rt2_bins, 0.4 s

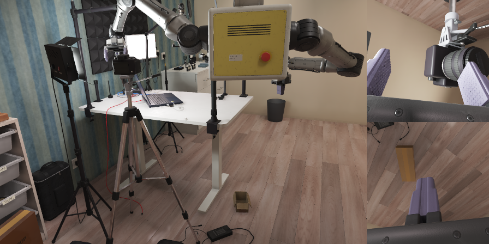R 416 -232 918, 0 0 -100, 46 -89 0, 0. L 279 677 1160, -64 -13 -75, 17 -98 2, 94. Base. Camera -1171 93 1288, 93 15 -33, 14 -99 -4

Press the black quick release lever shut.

0 128 128 128 128 128 128 255 135 111 101 120 180 134 0 128 128 128
